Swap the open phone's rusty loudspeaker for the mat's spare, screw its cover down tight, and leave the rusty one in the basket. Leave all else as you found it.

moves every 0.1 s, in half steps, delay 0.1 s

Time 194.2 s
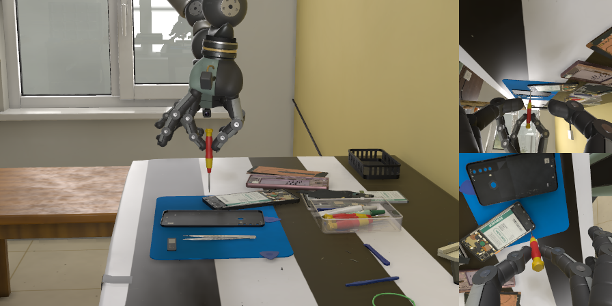C513 R491565537488599501401488511005t500488644i523578645m500511646r477578645e513466470 L491571578504571429600500505029t500525629i523398629m500478631r477397629e438466654

hold
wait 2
R500500496
hold
hold
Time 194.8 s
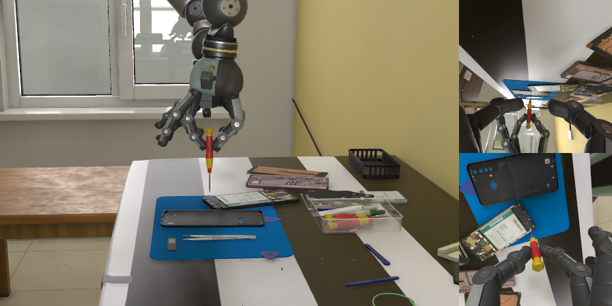C513 R491565536488599500401488511005t500488644i523578645m500511646r477578645e513466470 L491571578504571429600500505029t500525629i523398629m500478631r477397629e438466654

R496498498
hold
R499500497
R501504494
R499508493
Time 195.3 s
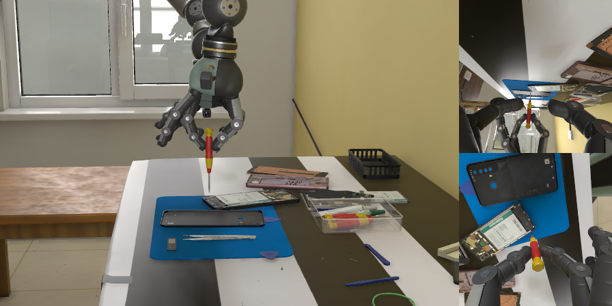C513 R491566536488599500401488511005t500488644i523578645m500511646r477578645e513466470 L491571578504571429600500505029t500525629i523398629m500478631r477397629e438466654

R498510495
R499506497
hold
hold
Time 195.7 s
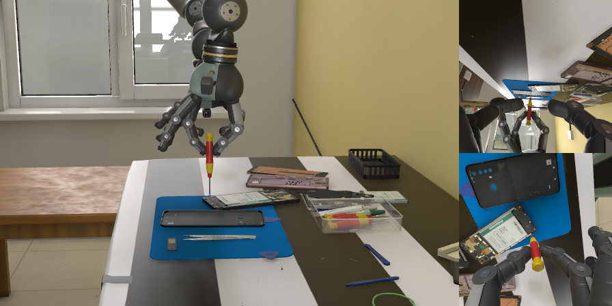C513 R491568535488599500401489511005t500488644i523578645m500511646r477578645e513467469 L491571578504571429600500505029t500525629i523398629m500478631r477397629e438466654

hold
hold
R498500499
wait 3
R496502498
hold
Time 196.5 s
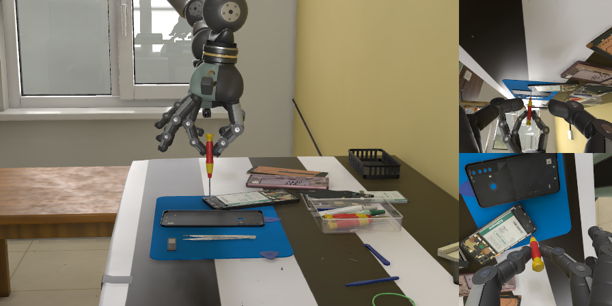C513 R491568536488599500401488511005t500488644i523578645m500511646r477578645e513467469 L491571578504571429600500505029t500525629i523398629m500478631r477397629e438466654

R498502499
hold
hold
hold
R497494497
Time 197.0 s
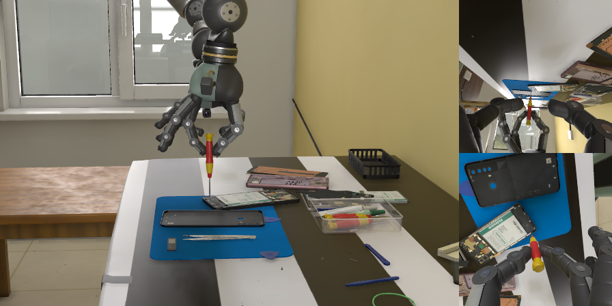C513 R491568536488599500401489511005t500488644i523578645m500511646r477578645e513468470 L491571578504571429600500505029t500525629i523398629m500478631r477397629e438466654

R497488497
R499488497
hold
hold
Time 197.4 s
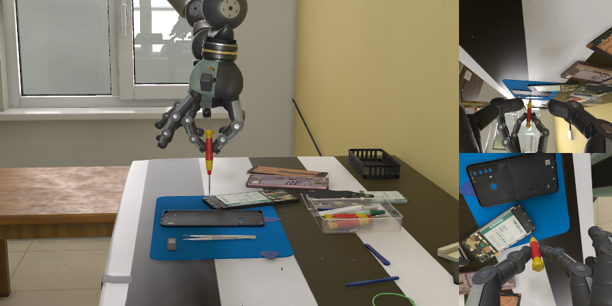C513 R491566536488599500401488511005t500488644i523578645m500511646r477578645e514467469 L491571578503571429600500505029t500525629i523398629m500478631r477397629e438466654

hold
R498502499
R498504499
R498506499
R499506497
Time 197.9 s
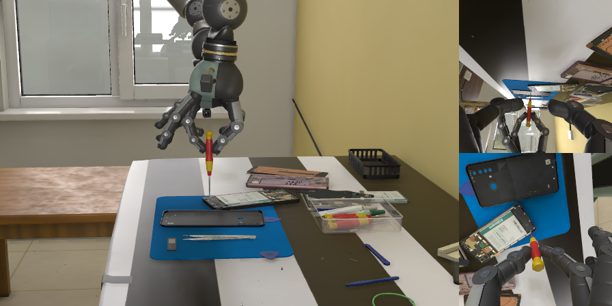C513 R491567536488599500401488511005t500488644i523578645m500511646r477578645e513467469 L491571579504571429600500505029t500525629i523398629m500478631r477397629e438466654

R499504497t500517492m500469482
hold
hold
R497502497501544498500e501510487
R497502497501588498500
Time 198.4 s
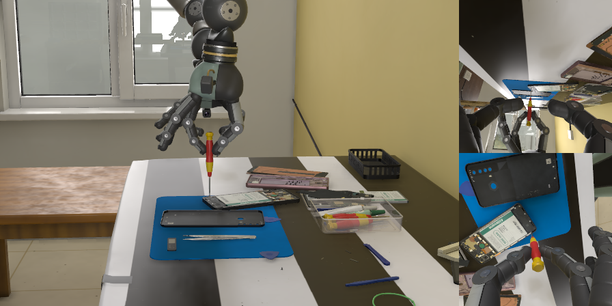C513 R491567536489599500401489511005t500488644i523578645m500511646r477578645e513467470 L491571578504571429600500505029t500525629i523398629m500478631r477397629e438466654

R495502496500604500500
R497502497500606500500e502512481
R496504498501604498500
R496504498501606498500e499510491
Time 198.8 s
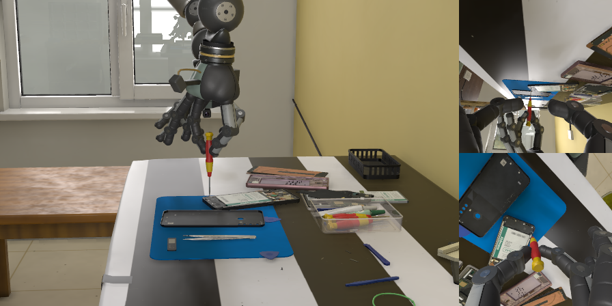C513 R491567536492599507431489572005t500487644i523578645m500511646r477578645e514471464 L491571578503571429600500505029t500525629i523398629m500478631r477397629e438466654

R494502498500606500500e501500498
R496502498500606500500e499498506
R496504498501606498500e500490515
R496504498501608498500e497494523
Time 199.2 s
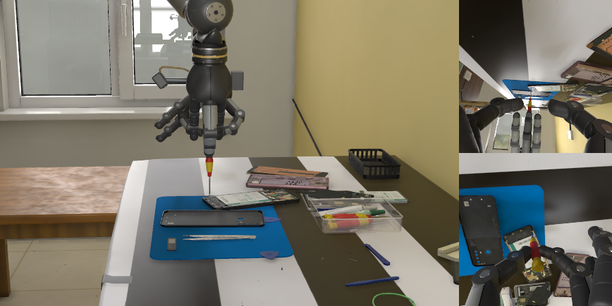C513 R491567536499599511501489599005t500487644i523578645m500511646r477578645e514472463 L491571578504571429600500505029t500525629i523398629m500478631r477397629e438466654

R496502500501606498500e496492529
R496502500500596500500
R499502497500562500500e496506515
R499504497500516500500
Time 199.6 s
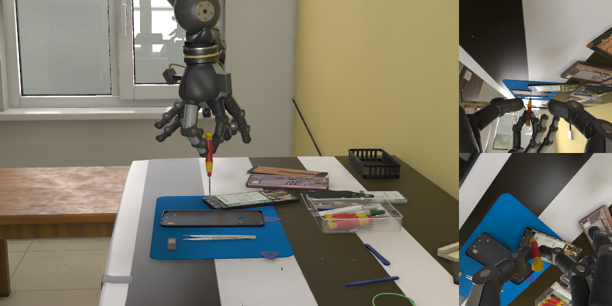C513 R490567536507599508574490566005t500487644i523578645m500511646r477578645e513471469 L491572579503571429600500505029t500525629i523398629m500478631r477397629e438466654

R500504496500458500500
R498502495500410500500
R498504495500392500500e507474483
R500504496499388502500
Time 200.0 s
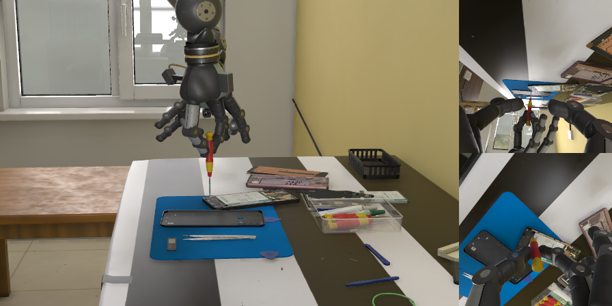C513 R491567536505599509552489585005t500487644i523578645m500511646r477578645e514469467 L491571578504571429600500505029t500525629i523398629m500478631r477397629e438466654

R502502496499388502500
R502502496499386502500
R502504496499386502500
R501504498500386500500
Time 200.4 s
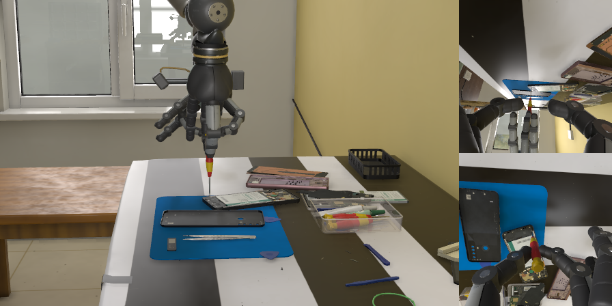C513 R491567536495599510461489592005t500487644i523578645m500511646r477578645e514461467 L491572578503571429600500505029t500525629i523398629m500478631r477397629e438466654

R501502498500386500500
R499504497499386502500e492466540
R501502498499386502500
R500502500500384500500
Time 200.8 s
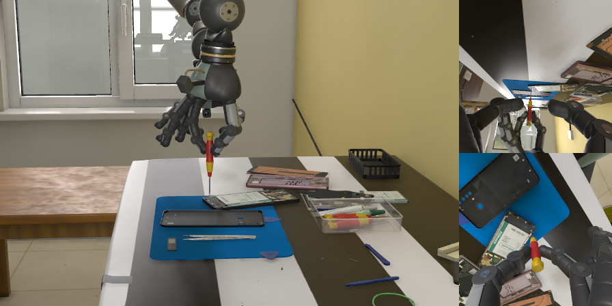C513 R491567536489599503406489532005t500487644i523578645m500511646r477578645e513453475 L491572578504571429600500505029t500525629i523398629m500478631r477397629e438466654

R500502500500384500500e486480544
R500502500499386502500e487506536
R498502499499386502500e491518527
R498502499500384500500e492516525
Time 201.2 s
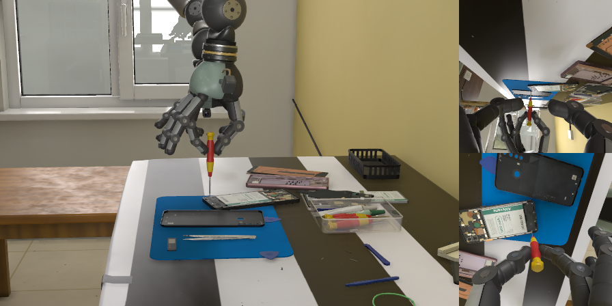C513 R491567536490599495409489459005t500487644i523578645m500511646r477578645e511451481 L491571579504571429600500505029t500525629i523398629m500478631r477397629e438466654

R497502501500382500500e492518523
R496502500500384500500e491516520
R496502500500384500500e492508518
R496502498500384500500e494502515
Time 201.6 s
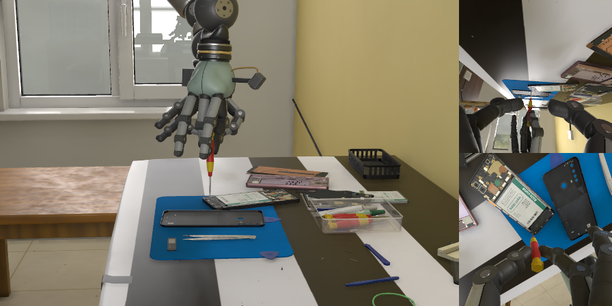C513 R491567536497599490471489405005t500487644i523578645m500511646r477578645e509454485 L491572578503571429600500505029t500525629i523398629m500478631r477397629e438466654

R496502498500384500500e497506507
R494502498500390500500e502520496
R496502498500430500500e506524492
R496502498500472500500
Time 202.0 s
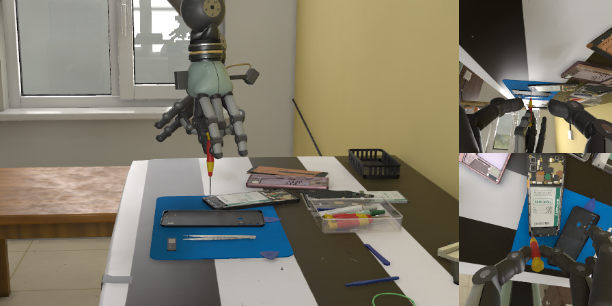C513 R491567537506599491552489415005t500487644i523578645m500511646r477578645e509455485 L491572578503571429600500505029t500525629i523398629m500478631r477397629e438466654

R499494497
R499484497
R499480497
R496482498
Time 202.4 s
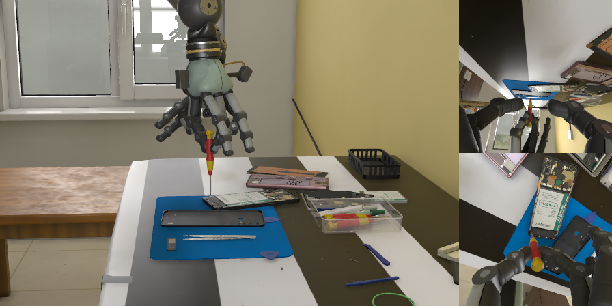C513 R491566537507599492562489422006t500487644i523578645m500510646r477578645e509456484 L491572579503571429600500505029t500525629i523398629m500478631r477397629e438466654

R496488498
hold
hold
hold
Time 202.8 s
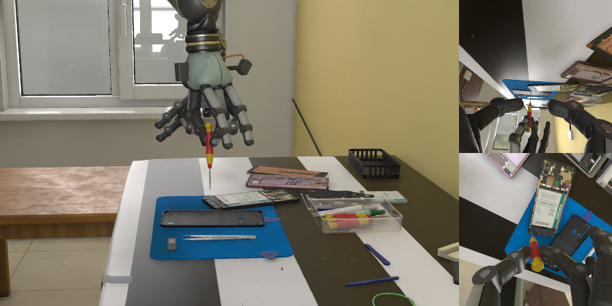C513 R491563537507599492562489422006t500487644i523578645m500510646r477578645e509454484 L491571578504571429600500505029t500525629i523398629m500478631r477397629e438466654

R510498502500542500500
R524498506501582498500
R533500510501598498500e502510501
R538500512500598500500e499508502
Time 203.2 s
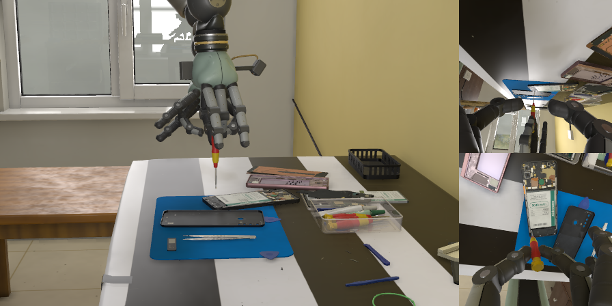C513 R494563538503599490527489404006t500487644i523578645m500510646r477578645e510457483 L491571578504571429600500505029t500525629i523398629m500478631r477397629e438466654

R542500514502600501500e503510497
R545504513503600499500e503508497
R545506513501598498500e501518498
R542506514501600498500e501526494
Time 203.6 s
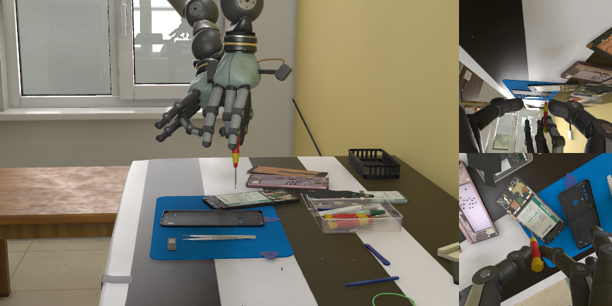C513 R505564541494599491447489416006t500487644i523578645m500510646r477578645e510459482 L491571578503571429600500505029t500525629i523398629m500478631r477397629e438466654

R533508510501600498500e501520492
R525506507501592498500e501514487
R514502504501556498500e501508494
Re499504502
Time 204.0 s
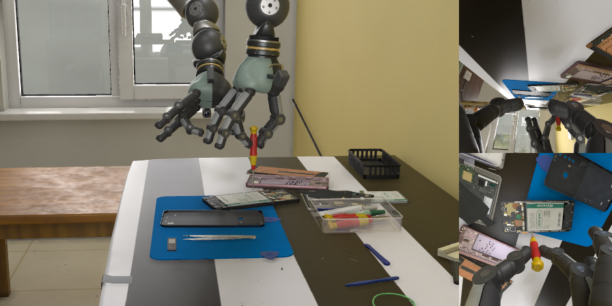C513 R511566544490599496408489463006t500487644i523578645m500510646r477578645e511463480 L491572578503571429600500505029t500525629i523398629m500478631r477397629e438466654

R498500499501502498500
R497500497
hold
hold
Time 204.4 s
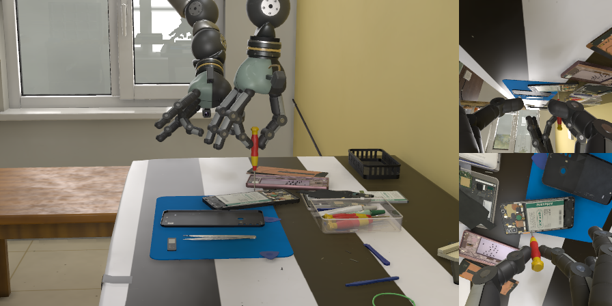C513 R511566544491600496407490464006t500487644i523578645m500510646r477578645e511463480 L491571579504571429600500505029t500525629i523398629m500478631r477397629e438466654

hold
R501498498
R503500497
R505500498
R503500497
